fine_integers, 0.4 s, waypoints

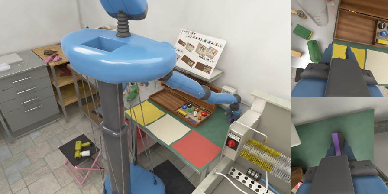R 616 -590 885, 28 -8 -96, -27 -96 0, 31. L 443 128 1071, 54 -16 -83, -28 -96 0, 44. Base. Camera -844 -687 1949, 70 44 -56, 53 -85 0
61614,-59043,88489,30415,-4219,4562,3131,44321,12840,107099,28975,-4082,8912,4448,0,0,0

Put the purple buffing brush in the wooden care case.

60509,-58764,89792,30433,-4228,4550,2557,44306,12859,107102,28963,-4080,8930,4448,-19,5,-3
